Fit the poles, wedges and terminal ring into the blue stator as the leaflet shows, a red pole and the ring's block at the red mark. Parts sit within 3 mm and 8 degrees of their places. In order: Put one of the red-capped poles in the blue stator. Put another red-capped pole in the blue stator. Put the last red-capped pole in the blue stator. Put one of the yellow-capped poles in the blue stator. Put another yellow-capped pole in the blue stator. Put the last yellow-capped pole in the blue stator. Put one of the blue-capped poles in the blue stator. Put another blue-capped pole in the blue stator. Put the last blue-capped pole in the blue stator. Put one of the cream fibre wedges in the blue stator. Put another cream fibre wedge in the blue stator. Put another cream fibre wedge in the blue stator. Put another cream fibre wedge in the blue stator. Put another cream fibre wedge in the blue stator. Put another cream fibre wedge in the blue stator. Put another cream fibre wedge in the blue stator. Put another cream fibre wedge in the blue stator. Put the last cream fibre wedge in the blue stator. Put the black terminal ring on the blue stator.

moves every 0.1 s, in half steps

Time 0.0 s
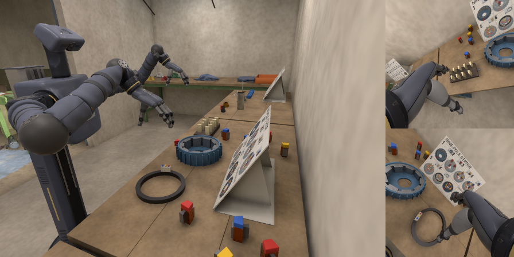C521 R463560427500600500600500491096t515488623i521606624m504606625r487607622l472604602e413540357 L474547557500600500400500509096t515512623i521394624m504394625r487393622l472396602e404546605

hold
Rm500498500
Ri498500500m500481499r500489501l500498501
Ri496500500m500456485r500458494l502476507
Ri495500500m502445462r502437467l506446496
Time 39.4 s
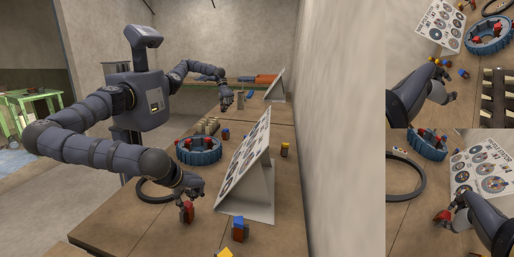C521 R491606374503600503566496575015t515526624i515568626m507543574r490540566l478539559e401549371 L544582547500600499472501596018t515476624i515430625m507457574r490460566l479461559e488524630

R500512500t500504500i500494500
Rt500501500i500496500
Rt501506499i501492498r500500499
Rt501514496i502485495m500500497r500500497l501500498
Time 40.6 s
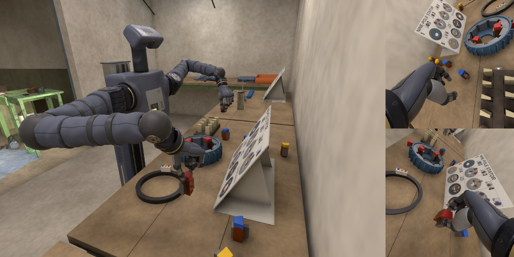C521 R492583382503600503561496579010t515528624i516563626m507543567r490540559l479539554e402543371 L544582547500600499472501596018t515476624i515430625m507457574r490460566l479461559e488524630

R518474614500470500500m500500497r500501498l500501498
R519488623500468500500e549492496
R519492623500468500500e556492496
R519494623502468499500m500501499r500501499l500501499e565492499
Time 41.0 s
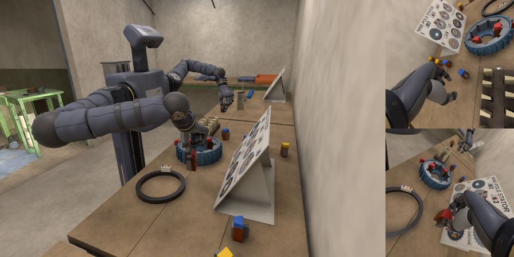C521 R496579407502600503541496591010t515528624i516563626m507543564r490541557l479540552e412542370 L544582547500600499472501596018t515476624i515430625m507457574r490460566l479461559e488524630

R519496623502468499500
R519498623500468500500
R519500623500466500500m500501499r499501499l500501500
R517502623502466499500e600494521
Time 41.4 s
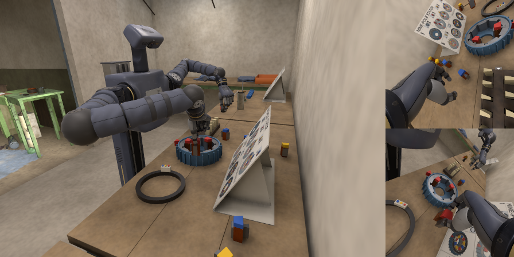C521 R499579431501600503520497598011t515528624i516563626m507544563r490542556l478541551e430542371 L544582547500600499472501596018t515476624i515430625m507457574r490460566l479461559e488524630

R519504623502468499500e605494530
R517510617502470499500e603502537
R515516607502474499500e595504542
R509532577500480500500e569512534
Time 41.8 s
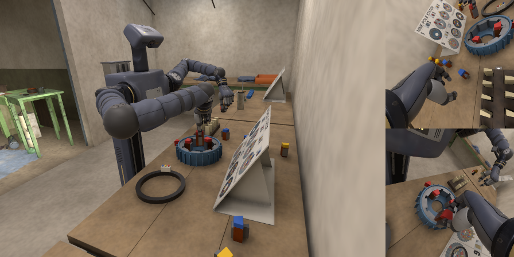C521 R503582457500600504496496600011t515528624i516563626m507545562r490542556l478542551e453541379 L544582547500600499472501596018t515476624i515430625m507457574r490460566l479461559e488524630

R507542546500488500500e541520520
R503546520502494499500e516526509
R499544504e506524504
R498526501e500512500 Le500502500
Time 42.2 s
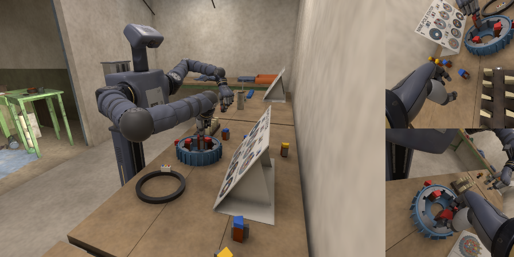C521 R505592466499600504488496599011t515528624i516563626m507545562r490542556l478542551e459546382 L544583547500600499472501596018t515476624i515430625m507457574r490460566l479461559e488524630

hold
hold
Rt503521493r500501500
hold
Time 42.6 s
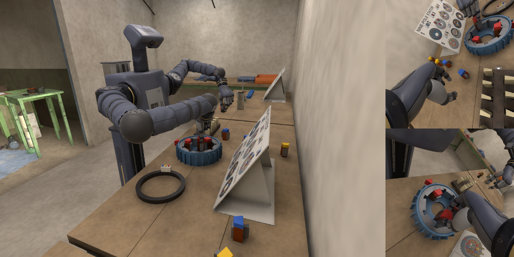C521 R505593466499600504488496599011t515528624i516563626m507545562r490543556l478542551e458547382 L544583547500600499472501596018t515476624i515430625m507457574r490460566l479461559e488524630

R500498500499504498500
R501500502497506499500
R500504500498506501500
R500508500
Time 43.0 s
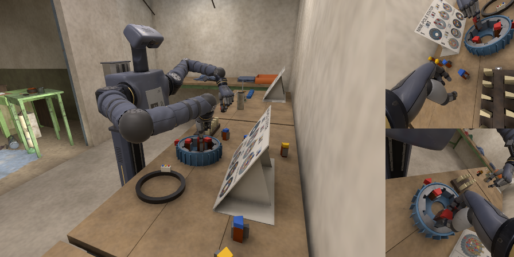C521 R505594466500600503491497600011t516528624i516563626m507545562r490543556l478542551e458546382 L544583547500600499472501596018t515476624i515430625m507457574r490460566l479461559e488524630

R500510500500500500500
R500508500
R500508500
R499510498
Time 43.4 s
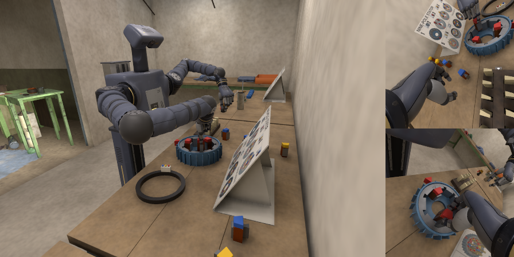C521 R505596466500600503491497600010t516529624i516564626m507545562r490543556l478542551e458547382 L544582547500600499472501596018t515476624i515430625m507457574r490460566l479461559e488524630

R500498500
R499498498t503518494
hold
hold
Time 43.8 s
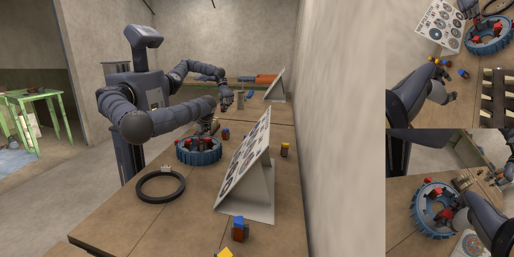C521 R505596466500600503491497600010t516530624i516565626m507545562r490543556l478542551e458547382 L544583547500600499472501596018t515476624i515430625m507457574r490460566l479461559e488524630

hold
hold
R500498500
R499490498
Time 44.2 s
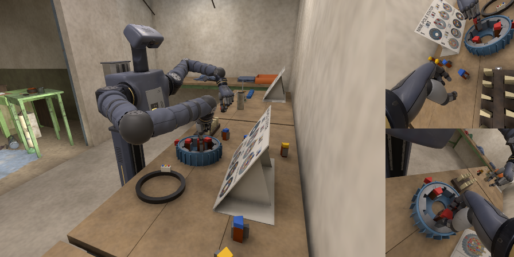C521 R505596466500600503491497600010t516529624i516564626m507545562r490543556l478542551e458547382 L544583547500600499472501596018t515476624i515430625m507457574r490460566l479461559e488524630

R499482498
R500484500
hold
hold
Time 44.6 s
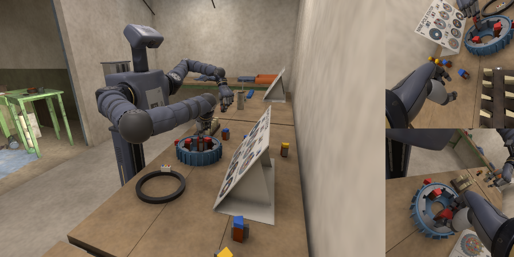C521 R505594466500600503491497600011t517529624i516564626m507545562r490543556l478542551e458547382 L544583547500600499472501596018t515476624i515430625m507457574r490460566l479461559e488524630

hold
R500498500500496500500
R502500499504490501500
R503504501504490501500t500519494i503478492
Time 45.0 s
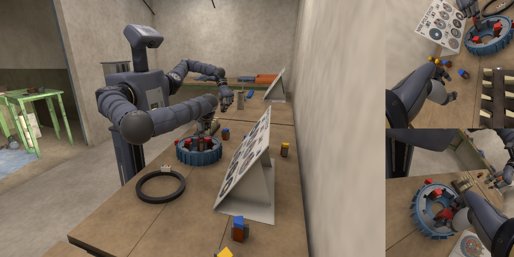C521 R505594466499600505487495599011t517529624i516564626m507545562r490543556l478542551e458548382 L544583547500600499472501596018t515476624i515430625m507457574r490460566l479461559e488524630

R501508502502494499500
R500508500
R499508498
R499510498
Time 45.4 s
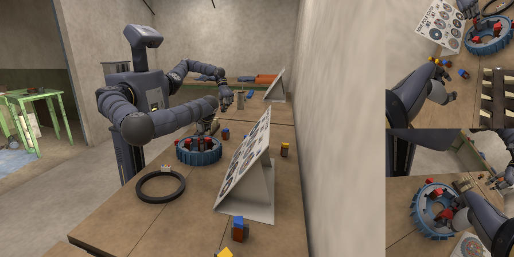C521 R505595466500600505485495599010t516530624i515565626m507545562r490543556l478542551e459549383 L544582547500600499472501596018t515476624i515430625m507457574r490460566l479461559e488524630

R500498500
hold
hold
hold
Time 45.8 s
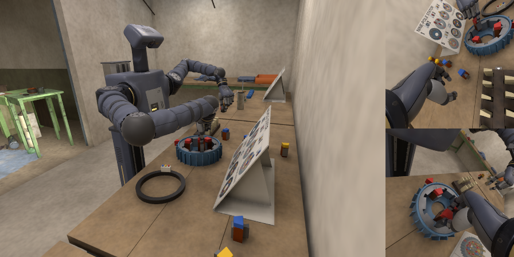C521 R505595466500600505485495599010t516529624i515564626m507545562r490543556l478542551e459549383 L544583547500600499472501596018t515476624i515430625m507457574r490460566l479461559e488524630

hold
hold
R499492498
R499488498
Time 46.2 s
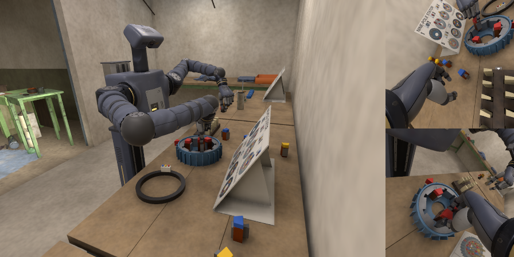C521 R505595466500600505485495599011t516529624i515564626m507545562r490543556l478542551e459549383 L544583547500600499472501596018t515476624i515430625m507457574r490460566l479461559e488524630

R500488500
hold
hold
hold
hold
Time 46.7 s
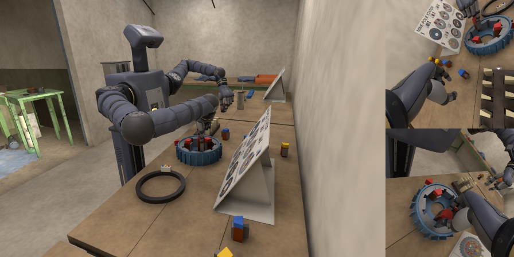C521 R505594466500600505485495599011t516529624i515564626m507545562r490543556l478542551e459548383 L544583547500600499472501596018t515476624i515430625m507457574r490460566l479461559e488524630

R497500499
R497504499500502500500
R498508501
R498508501
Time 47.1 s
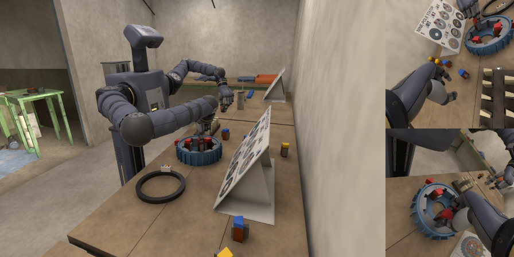C521 R505595466500600505486495599011t516529624i515564626m507545562r490543556l478542551e458549382 L544583547500600499472501596018t515476624i515430625m507457574r490460566l479461559e488524630

R500508500
R500508500
R500508500
R498506501
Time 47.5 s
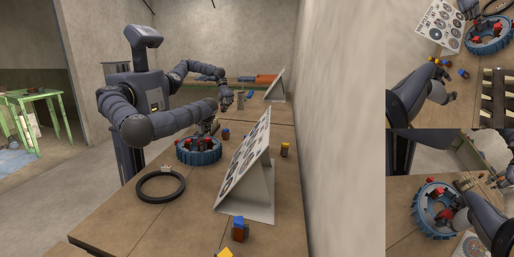C521 R505597466500600505486495599011t516529624i515564626m507545562r490543556l478542551e458550382 L544583547500600499472501596018t515476624i515430625m507457574r490460566l479461559e488524630

hold
hold
Rt500519494
hold
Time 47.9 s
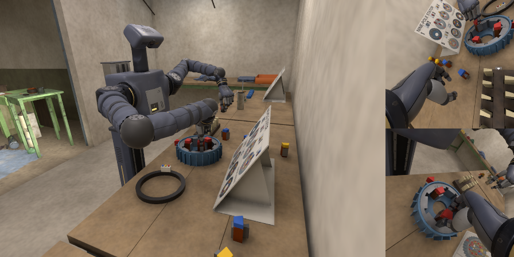C521 R505598466500600505486495599011t516529624i515564626m507545562r490543556l478542551e458551382 L544583547500600499472501596018t515476624i515430625m507457574r490460566l479461559e488524630

R500504500
R500516500
R500524500
R500524500
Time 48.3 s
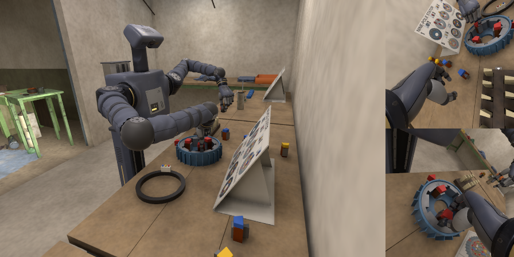C521 R505602466500600505486495599011t515529624i515564626m507545562r490543556l478542551e458553383 L544583547500600499472501596018t515476624i515430625m507457574r490460566l479461559e488524630

R500522500
R501516502
R501510502t500510498i502488497
Rt499500500i500500501
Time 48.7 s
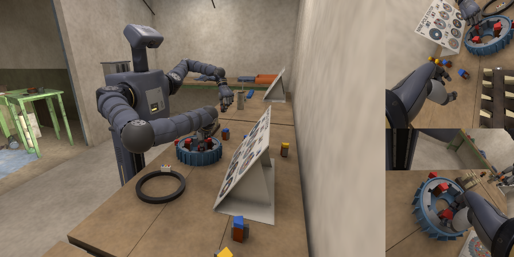C521 R505605466500600505486495599012t515528624i515564626m507545562r490543556l478542551e458555383 L544582547500600499472501596018t515476624i515430625m507457574r490460566l479461559e488524630

R500498500t500499500i500502500
R500496500t500498500i500503500
R500482500t500497499i500503499e502484499
R499458498t500496499i500505499m500499503r500499502l500499501e501472497
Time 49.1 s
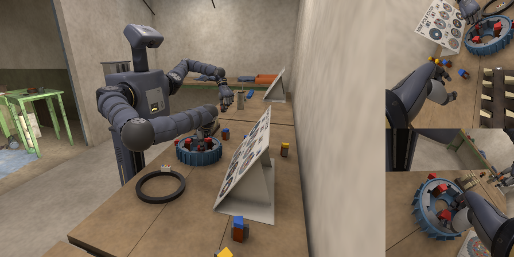C521 R505603466500600505486495599016t515526624i515567626m507545562r490543556l478542551e458553383 L544583547500600499472501596018t515476624i515430625m507457574r490460566l479461559e488524630

R500442477500512500500t500496500m500499505r500498503l501498502e480468486
R503440440500532500500t500498501m500498507r500497504l500499502e442468465
R506454405501552502500m500499507r500499506l501499505e411470454
R506476382501564502500m499500506e392480456
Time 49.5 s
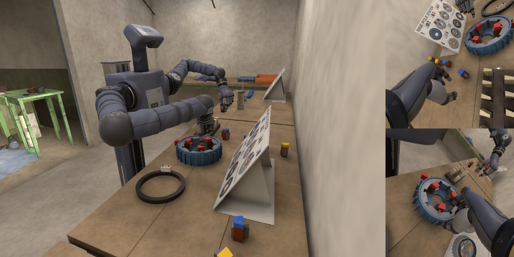C521 R506592455501600505508495600020t515522625i515571625m507543570r490540561l478540554e447546376 L544583547500600499472501596018t515476624i515430625m507457574r490460566l479461559e488524630

R507492373500568500500r500500504l500500503e383486462
R507496373500570500500m500500502l500500502
R508494375498570501500r500500502l500500502
R510494374498570501500m500500501
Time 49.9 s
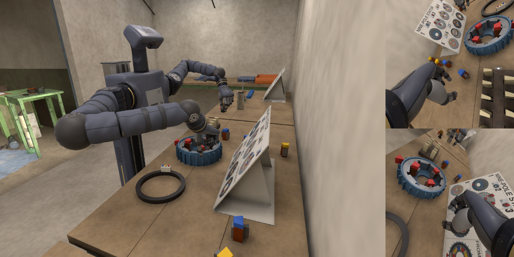C521 R508590423503600504562495578020t515522625i515572625m506543573r490540565l478540559e423544370 L544582547500600499472501596018t515476624i515430625m507457574r490460566l479461559e487525630

R507498373498570501500r500500501
R507498373500570500500l501499501
R509498372500570500500e448490503
R509500372498570501500
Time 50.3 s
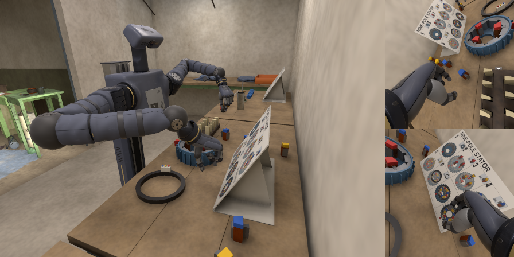C521 R509589395504600503593495535020t515522625i515572625m506543574r490540566l479539560e408543370 L544582547500600499472501596018t515476624i515430625m507457574r490460566l479461559e488524630

R510502374498570501500
R508504375498570501500
R510504374498570501500
R509506372498570501500
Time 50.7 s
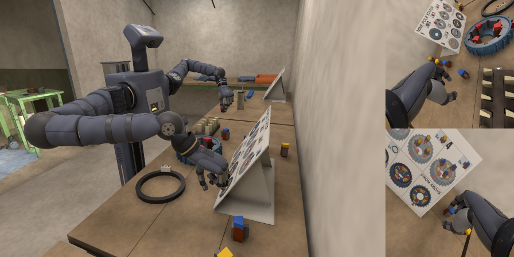C521 R511590367505600500598496483020t515522625i515572625m506543574r490540566l479539560e405543371 L544583547500600499472501596018t515476624i515430625m507457574r490460566l479461559e488524630

R510506374498570501500e521496499
R512506373498572501500e533494497
R512512380498568501500e546494497
R511524389498562501500
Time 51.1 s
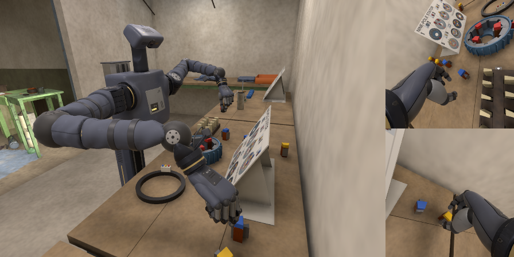C521 R513592340504600499577496436020t515522625i515572625m506543574r490540566l479539560e411542370 L544582547500600499472501596018t515476624i515430625m507457574r490460566l479461559e488524630

R508538417498546501500
R504550456498524501500
R504542486498510501500
hold
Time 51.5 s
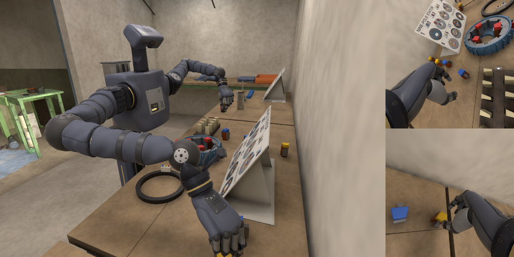C521 R513601331503600498565496424020t515522625i515572625m506543574r490540566l479539560e417544370 L544582547500600499472501596018t515476624i515430625m507457574r490460566l479461559e488524630

R501504502498500501500
hold
hold
R503520501
